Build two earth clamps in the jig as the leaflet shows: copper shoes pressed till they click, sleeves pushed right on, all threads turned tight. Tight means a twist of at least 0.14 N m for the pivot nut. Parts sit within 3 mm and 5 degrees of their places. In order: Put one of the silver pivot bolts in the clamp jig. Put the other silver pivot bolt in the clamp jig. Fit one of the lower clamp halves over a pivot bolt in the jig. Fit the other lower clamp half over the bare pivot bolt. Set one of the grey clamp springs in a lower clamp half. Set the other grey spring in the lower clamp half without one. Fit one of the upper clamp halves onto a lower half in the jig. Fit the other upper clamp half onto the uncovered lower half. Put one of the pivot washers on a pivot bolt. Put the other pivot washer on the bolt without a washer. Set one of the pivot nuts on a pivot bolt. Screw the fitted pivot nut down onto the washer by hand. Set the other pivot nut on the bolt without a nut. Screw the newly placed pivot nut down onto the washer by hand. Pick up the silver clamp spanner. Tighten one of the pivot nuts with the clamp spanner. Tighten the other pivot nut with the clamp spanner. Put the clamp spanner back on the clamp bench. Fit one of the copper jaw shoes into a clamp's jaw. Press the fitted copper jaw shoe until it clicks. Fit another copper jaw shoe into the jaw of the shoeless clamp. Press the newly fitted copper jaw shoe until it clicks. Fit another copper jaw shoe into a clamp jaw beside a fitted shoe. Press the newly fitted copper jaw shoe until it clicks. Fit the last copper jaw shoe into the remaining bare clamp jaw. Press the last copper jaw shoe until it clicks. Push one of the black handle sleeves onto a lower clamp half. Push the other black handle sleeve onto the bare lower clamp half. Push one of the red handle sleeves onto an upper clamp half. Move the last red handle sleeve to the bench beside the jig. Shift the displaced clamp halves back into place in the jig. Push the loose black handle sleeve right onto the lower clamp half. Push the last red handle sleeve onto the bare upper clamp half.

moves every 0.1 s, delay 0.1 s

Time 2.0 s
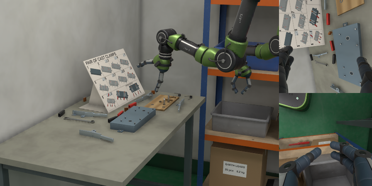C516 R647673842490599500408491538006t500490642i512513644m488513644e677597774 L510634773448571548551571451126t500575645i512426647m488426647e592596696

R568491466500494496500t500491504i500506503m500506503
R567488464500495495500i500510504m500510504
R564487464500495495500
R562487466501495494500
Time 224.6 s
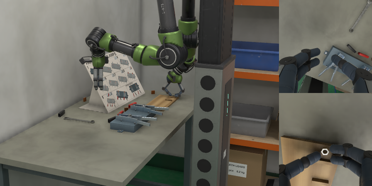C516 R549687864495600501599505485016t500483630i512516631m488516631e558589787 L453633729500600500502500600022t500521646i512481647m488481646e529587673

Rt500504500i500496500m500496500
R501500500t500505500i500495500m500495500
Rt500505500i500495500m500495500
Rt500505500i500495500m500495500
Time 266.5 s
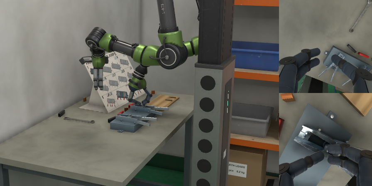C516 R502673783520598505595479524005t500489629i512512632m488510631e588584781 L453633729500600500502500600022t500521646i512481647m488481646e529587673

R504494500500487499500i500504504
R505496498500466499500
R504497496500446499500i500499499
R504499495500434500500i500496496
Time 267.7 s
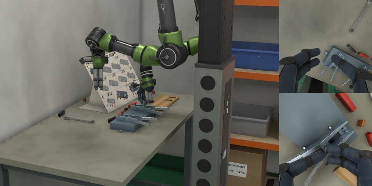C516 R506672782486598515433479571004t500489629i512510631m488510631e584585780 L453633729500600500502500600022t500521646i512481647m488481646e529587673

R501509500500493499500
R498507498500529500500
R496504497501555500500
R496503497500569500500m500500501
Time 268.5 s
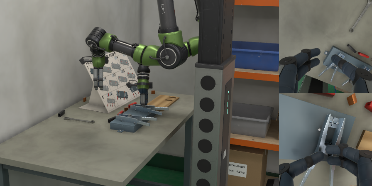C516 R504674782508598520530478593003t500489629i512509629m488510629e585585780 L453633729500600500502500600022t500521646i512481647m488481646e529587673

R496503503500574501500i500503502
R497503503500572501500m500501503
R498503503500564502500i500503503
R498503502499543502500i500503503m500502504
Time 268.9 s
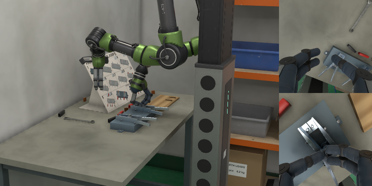C516 R503674783521597509589477541003t500489629i512510630m488509629e587584780 L453633729500600500502500600022t500521646i512481647m488481646e529587673

Ri500503502
hold
Rm500503504
hold
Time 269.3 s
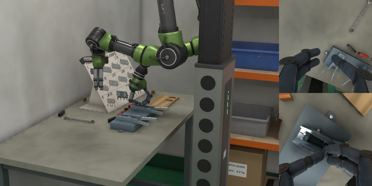C516 R503674783521598505595479524004t500489629i512511631m488509629e588584780 L453633729500600500502500600022t500521646i512481647m488481646e529587673

Ri500501501m500503505
R501501500
R501498500m500504505
R501492500i500499500
R501485500i500499499
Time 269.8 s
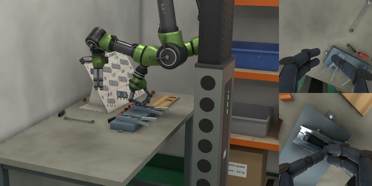C516 R503673783521598505595479524005t500489629i512512632m488510632e588584780 L453633729500600500502500600022t500521646i512481647m488481646e529587673

R501483499
R501484499i500499499m500499498
R501490499m500498497
Rm500498497
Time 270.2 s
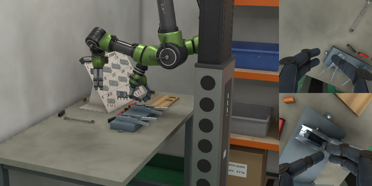C516 R503668783520598504595479524005t500489629i512511631m488511632e590583780 L453633729500600500502500600022t500521646i512481647m488481646e529587673

hold
Rm500499499
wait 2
R501504499501478500500
R502507497501455500500
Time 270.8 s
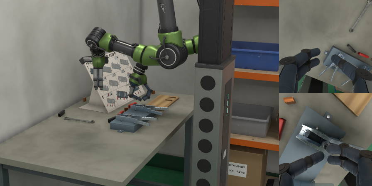C516 R503668783520598506593479529004t500489629i512510631m488510631e590583780 L453633729500600500502500600022t500521646i512481647m488481646e529587673

R503508496501437500500
R503505496500430500500
R504503496499426500500
R505501497499425500500
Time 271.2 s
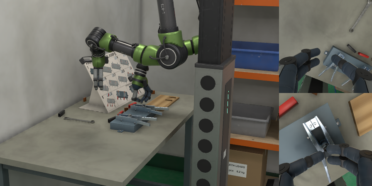C516 R504670782511597520547478586004t500489629i512510631m488510631e588584780 L453633729500600500502500600022t500521646i512481647m488481646e529587673

R505501498499424500500
R506501500499425499500
R505501501499425499500
R505501502499425499500
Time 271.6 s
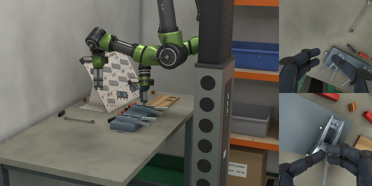C516 R505670782494598521473478594004t500489629i512510631m488510631e585585780 L453633729500600500502500600022t500521646i512481647m488481646e529587673

R504501503500425499500
R504502504500425499500
R503502505500425499500
R502501505500425499500
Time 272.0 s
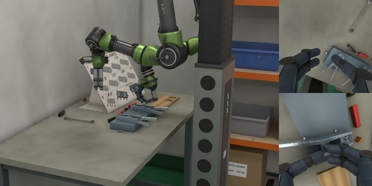C516 R506671783480598509410478538004t500489629i512510631m488510631e583585781 L453633729500600500502500600022t500521646i512481647m488481646e529587673

R501501505500425499500
R500501505501425499500
R499501504501425499500
R498501504501425499500
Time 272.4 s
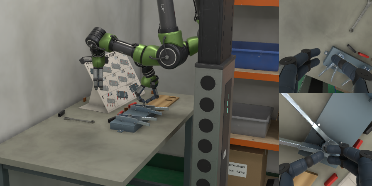C516 R506672785481598490413479455004t500489629i512510631m488510631e583585782 L453633729500600500502500600022t500521646i512481647m488481646e529587673

R496501503501425499500
R496501502501425499500
R495501501501425500500
R495501500500425500500
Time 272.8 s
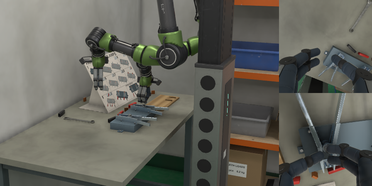C516 R505672786496598480480479404004t500489629i512510631m488510631e585585783 L453633729500600500502500600022t500521646i512481647m488481646e529587673

R496501499500425500500
R496501497500425500500
R497501497501427501500
R497501496501431501500
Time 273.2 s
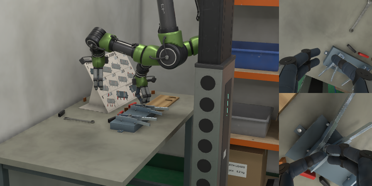C516 R503673785516598485569478431004t500489629i512510631m488510631e587584783 L453633729500600500502500600022t500521646i512481647m488481646e529587673

R498503497501445501500
R498507499500467501500
R500509501500497501500
R502506503500528500500
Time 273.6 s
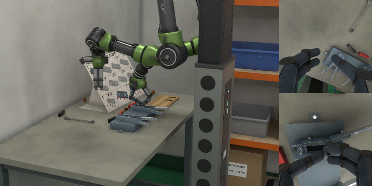C516 R502674784520598494593479470003t500489629i512510630m488510630e588584782 L453633729500600500502500600022t500521646i512481647m488481646e529587673

R504505504500551500500
R505504504500565500500
R505503504500572501500m500501501
R506503504501576501500
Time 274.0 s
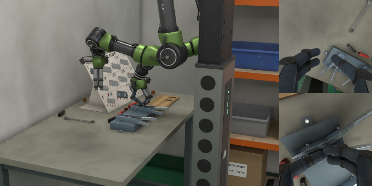C516 R503675785512598482555478419002t500489629i512506626m488510630e586584783 L453633729500600500502500600022t500521646i512481647m488481646e529587673

R507503503501577500500
R508503502501577499500i500505505
R508503500501577499500i500506506
R507503499501577499500i500507506
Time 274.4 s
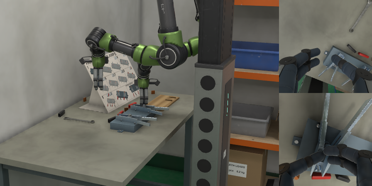C516 R505675785493598479472478407002t500489629i512506626m488510631e584585783 L453633729500600500502500600022t500521646i512481647m488481646e529587673

R507503498501576499500i500508507
R506503497501576499500i500509508
R505503496501576499500t500499500
R504503495501577499500i500509509
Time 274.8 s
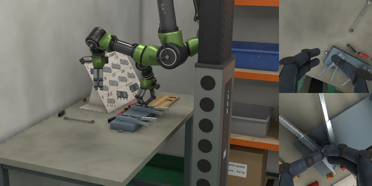C516 R506675785480598490415478453002t500489629i512507626m488510631e582586782 L453633729500600500502500600022t500521646i512481647m488481646e529587673

R503503495500577499500i500510509
R501503495500576499500i500511510
R499503495500576499500i500512510
R498503496499576499500i500512510
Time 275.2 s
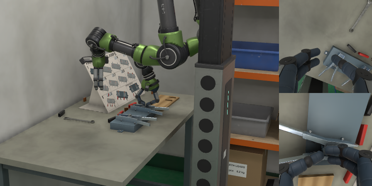C516 R506674783480597511414477546004t500488629i512508628m488510631e582586781 L453633729500600500502500600022t500521646i512481647m488481646e529587673

R497504497499577499500i500513510
R497505498499577499500i500513510m500499499
R496505499499577499500i500513510
R496505501499576499500i500513510
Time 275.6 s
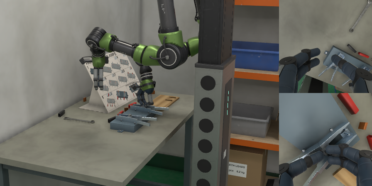C516 R504674782493597521471478593005t500488629i512512632m488510630e584585780 L453633728500600500502500600022t500521646i512481647m488481646e529587673

R497504501499576500500i500509507
R497504503499576500500
R498505503499575500500i500507506m500500501
R499505504499572500500
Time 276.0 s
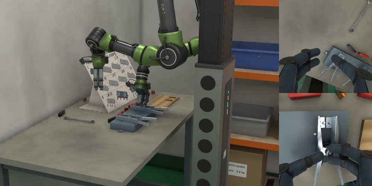C516 R503674782512598519554478581006t500488629i512514633m488510630e586584780 L453633729500600500502500600022t500521646i512481647m488481646e529587673

R499505504499567501500i500505505
R500505503499548501500m500499500
R500505501499527501500i500504504
Ri500503504
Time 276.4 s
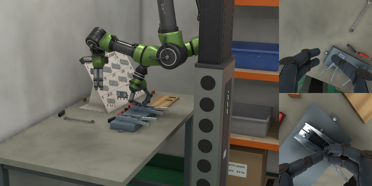C516 R502674783520598506594479526007t500488629i512514633m488511631e587584781 L453633729500600500502500600022t500521646i512481647m488481646e529587673

R502505500i500502503
Ri500501503m500498499
Ri500500502m500497499
R502502500i500499502
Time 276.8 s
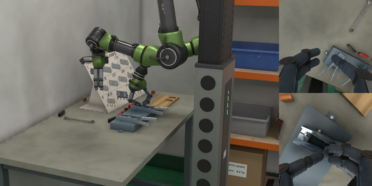C516 R502674783520598505595479523007t500488629i512514633m488511631e588584781 L453633729500600500502500600022t500521646i512481647m488481646e529587673

R502498500i500498502
R502495500500491500500
R503495498500471499500i500498501
R504497496500451499500i500498498
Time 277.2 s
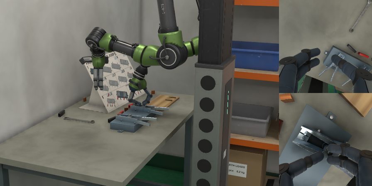C516 R502673783520598507594479528005t500488629i512512634m488509630e588584781 L453633729500600500502500600022t500521646i512481647m488481646e529587673

R504499495500437499500i500498497m500501500
R504499496500430500500i500499497
R504499497499427500500
R505500498499426500500i500500499
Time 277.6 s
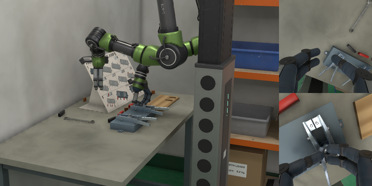C516 R504673782509597520542478588004t500488629i512510631m488509630e587584780 L453633729500600500502500600022t500521646i512481647m488481646e529587673

R505500498499425499500
R506500500499425499500
R505500501499426499500
R505500502499426499500
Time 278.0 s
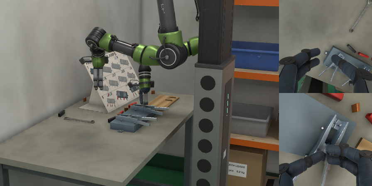C516 R505673782493598521468478592004t500488629i512510631m488510630e584585780 L453633729500600500502500600022t500521646i512481647m488481646e529587673

R505500503500426499500
R504500504500426499500
R503500505500426499500
R501499505500426499500
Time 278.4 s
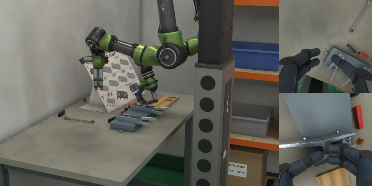C516 R506673783480598508409478535004t500488629i512510631m488510630e582586781 L453633729500600500502500600022t500521646i512481647m488481646e529587673

R500499505500426499500
R499499505501426499500
R498500504501426499500
R498500504501426499500
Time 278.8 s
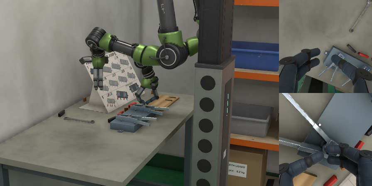C516 R506673785481598490414479453004t500488629i512510631m488510630e582585782 L453633729500600500502500600022t500521646i512481647m488481646e529587673

R497500503501426499500
R497499502500426499500
R496499501500426500500
R496499500500426500500
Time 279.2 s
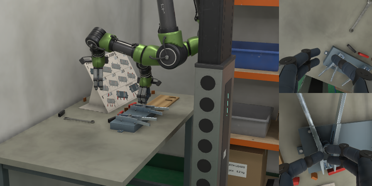C516 R505673786496598479481479404004t500488629i512510631m488510630e585585783 L453633729500600500502500600022t500521646i512481647m488481646e529587673

R495500499501426500500
R496501498501431500500
R497505499501452501500
R499508500500481501500
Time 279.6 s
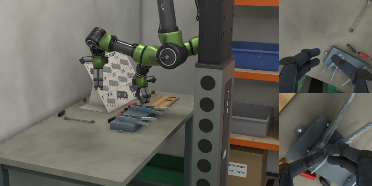C516 R503673785514598484559479422004t500488629i512510631m488510630e587584783 L453633729500600500502500600022t500521646i512481647m488481646e529587673

R502508501500519501500
R505505502500548501500
R507503502500566500500
R507503502501573500500
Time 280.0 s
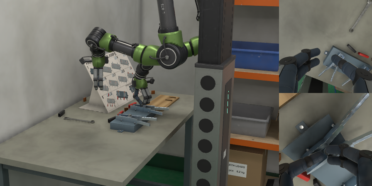C516 R504675785509598481541479411004t500488629i512509629m488510630e586584783 L453633729500600500502500600022t500521646i512481647m488481646e529587673

R507503501501576500500i500502502
R507503500501576500500t500500501m500501502
R506503499501576500500i500503503
R506503498500575499500t500500501
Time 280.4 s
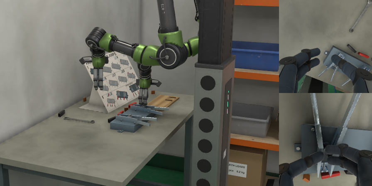C516 R505675785490598481459479411003t500489629i512508629m488510630e583585783 L453633729500600500502500600022t500521646i512481647m488481646e529587673

R505503496500575499500m500501502
R504504495500576499500i500504504
R503504495500576499500
R502504495499576498500m500502503
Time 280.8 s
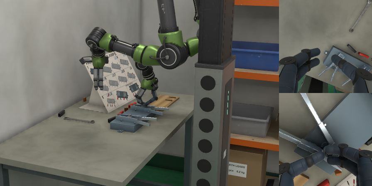C516 R506675784478597495406478474002t500490629i512508629m488509630e582586782 L453633729500600500502500600022t500521646i512481647m488481646e529587673

R501504495499575498500i500505505
R500504495499575499500i500506505
R499504495499575499500
R497504496499576499500i500507505m500503503
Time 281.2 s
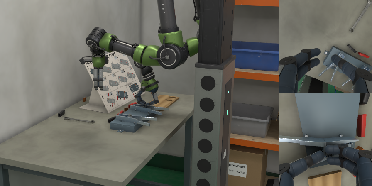C516 R506675783482597513420477556002t500489630i512508629m488509630e582586781 L453633729500600500502500600022t500521646i512481647m488481646e529587673

R496504497499576499500m500503504
R495504498499576500500i500507506
R495505499499575500500t500499500i500507505m500503504
R495505501499575501500i500508505
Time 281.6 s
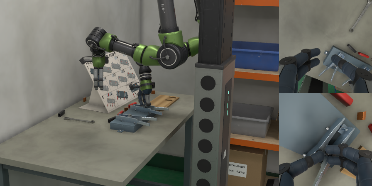C516 R504675782501597523503477597003t500490629i512509630m488510630e584585780 L453633729500600500502500600022t500521646i512481647m488481646e529587673

R495505503499575501500
R496505504499575501500i500508505
R497505505499572501500
R498505505499567501500
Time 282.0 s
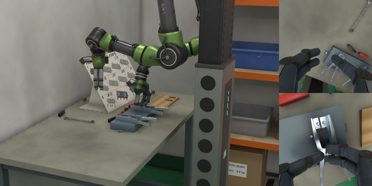C516 R503675782516597516569477569004t500489629i512509630m488511630e586584780 L453633728500600500502500600022t500521646i512481647m488481646e529587673

R499506504499549502500
R500506502499528502500i500509505
Ri500508505m500500503
R502506501500504500500m500499503
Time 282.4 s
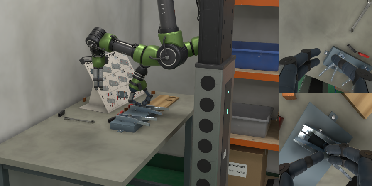C516 R502675783520598506595480525006t500489629i512511631m488513631e587584781 L453633728500600500502500600022t500521646i512481647m488481646e529587673

hold
Rm500497502
Ri500506504
R503505501m500496502
R503502501
R503497501i500506504m500495502
